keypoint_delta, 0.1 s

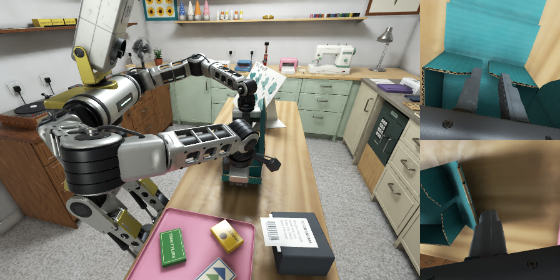R 79 427 479, 7 94 34, -17 35 -92, 0. L 145 445 791, 4 100 -1, 98 -4 -18, 23. Base. Camera 514, -1 51 86, 100 2 0

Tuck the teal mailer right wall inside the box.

R504517517503490517502496510 L502518501500502500491500502
